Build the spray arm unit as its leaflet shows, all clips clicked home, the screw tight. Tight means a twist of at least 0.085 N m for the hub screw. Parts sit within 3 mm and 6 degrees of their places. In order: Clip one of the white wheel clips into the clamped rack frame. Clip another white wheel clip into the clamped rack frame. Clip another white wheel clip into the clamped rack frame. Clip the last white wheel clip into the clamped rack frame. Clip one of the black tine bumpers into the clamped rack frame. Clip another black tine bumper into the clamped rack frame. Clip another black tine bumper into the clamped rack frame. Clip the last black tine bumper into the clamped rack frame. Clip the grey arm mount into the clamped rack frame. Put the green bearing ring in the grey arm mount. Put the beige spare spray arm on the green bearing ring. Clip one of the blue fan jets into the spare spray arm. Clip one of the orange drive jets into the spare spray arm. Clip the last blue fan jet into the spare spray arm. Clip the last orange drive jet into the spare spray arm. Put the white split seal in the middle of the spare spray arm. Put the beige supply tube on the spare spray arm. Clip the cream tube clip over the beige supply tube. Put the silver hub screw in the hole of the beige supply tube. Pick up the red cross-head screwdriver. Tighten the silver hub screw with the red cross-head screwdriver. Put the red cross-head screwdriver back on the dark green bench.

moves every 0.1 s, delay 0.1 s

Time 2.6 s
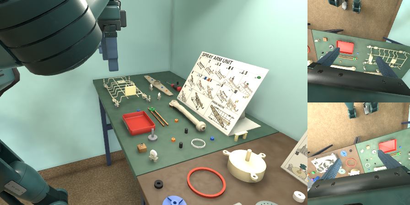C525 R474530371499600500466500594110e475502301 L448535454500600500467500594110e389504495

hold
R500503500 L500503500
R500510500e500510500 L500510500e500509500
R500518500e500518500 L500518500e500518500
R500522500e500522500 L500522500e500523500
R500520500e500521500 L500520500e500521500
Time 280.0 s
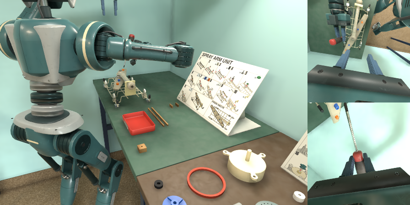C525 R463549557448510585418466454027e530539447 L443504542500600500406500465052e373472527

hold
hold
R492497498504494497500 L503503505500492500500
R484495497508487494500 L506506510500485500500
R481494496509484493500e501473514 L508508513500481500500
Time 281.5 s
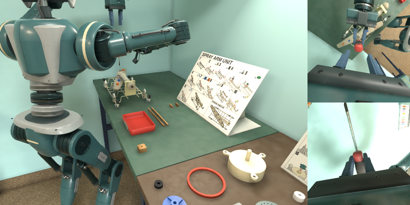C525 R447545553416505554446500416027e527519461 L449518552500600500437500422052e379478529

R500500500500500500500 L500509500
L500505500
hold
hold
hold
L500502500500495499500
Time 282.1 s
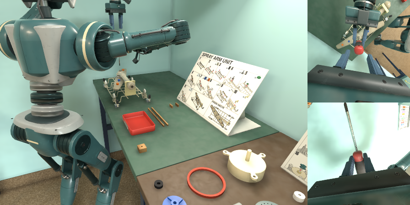C525 R447545553416505554446500416027e527519461 L449522552500600500437500422052e378478531

L501505500500489499500
L501508499500485500500
L502510499500483500500
L502514499501485499500
L501519499501490499500
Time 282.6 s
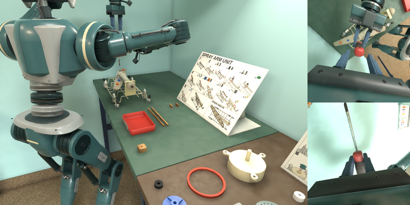C525 R447545553416505554446500416027e527519461 L450526552501600500456500410052e377478531

L500523500500495500500
L500525500e499503504
L500523500
L500518500
L500510500
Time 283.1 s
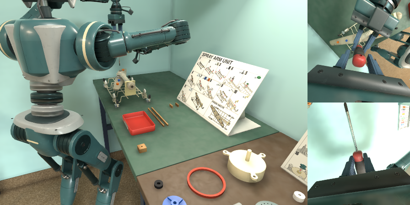C525 R447545553416505554446500416027e527519461 L450537552501600500463500407052e376480533

L500504500
hold
L500500500500500500460
L500500500500500500460
L500500500500500500460
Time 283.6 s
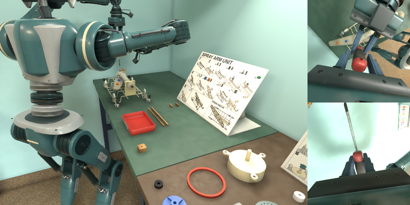C525 R447545553416505554446500416027e527519461 L450539552501600500462500407051e376480534

L500500500500500500460
L500500500500500500467
hold
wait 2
R499500500500500500515
hold
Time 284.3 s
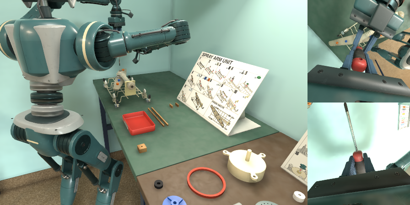C525 R447545553416505554446500416027e527519461 L450539552501600500462500407031e376480534

hold
hold
hold
hold
R504500498
R510499494
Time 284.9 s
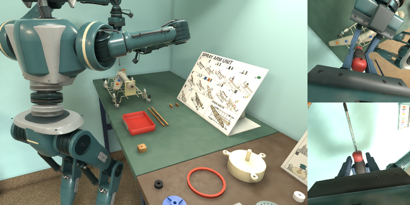C525 R447545553416505554446500416042e527519461 L450539552501600500462500407031e376480534

R518499488
R527499482
R533498479
R535498478
R531499481
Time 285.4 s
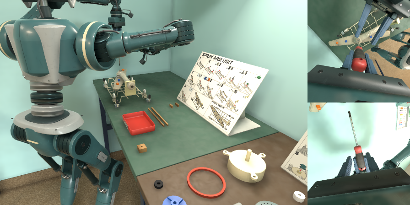C525 R460544545416504555445500416042e529518450 L450539552501600500462500407031e376480534

R523499485
R514499491
hold
hold
hold
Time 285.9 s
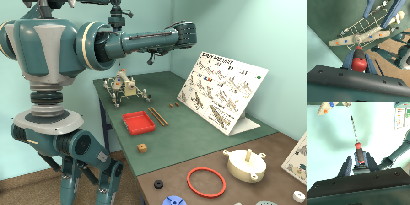C525 R468544540416504554446500416042e530520440 L450539552501600500462500407031e376480534

hold
L501501500
L501502500500498501500
L501503500500485501500
L500503500500471500500
L500503500501457500500
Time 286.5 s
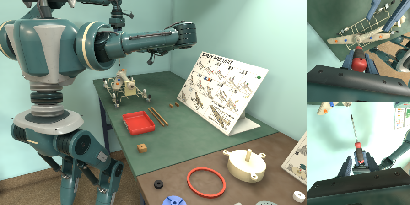C525 R468544540416504554446500416042e530520440 L450540552500600500482500402031e377480533

L500502501501449500500
L500502501501446500500
L500502501501446500500e501498497
L500503500501446500500e500501501
L500503501501445500500e499502502
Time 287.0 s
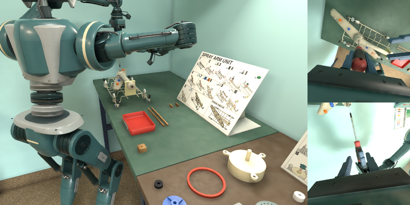C525 R468544540416504554446500416042e530520440 L450542552500600500571500429031e378478530

L500503501501444500500e500501501
L500502500501444500500e500501501
L500502500501445500500e500501501
L500503501501445500500e500501501
L500503501500445500500e500501501
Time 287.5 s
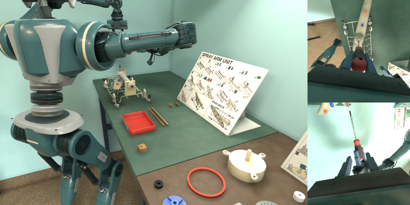C525 R468544540416504554446500416042e530520440 L450543552500600501599500513031e378479531

L500503500500446500500e500501501
L500503500501452500500
L500502500501462500500e499501502
L500501500500478500500
L499501500500492500500
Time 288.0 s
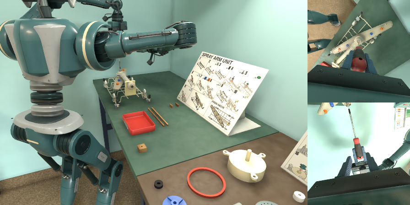C525 R468544540416504554446500416042e530519440 L450545552500600500558500582031e379479531

hold
L500499500
hold
hold
L500502500
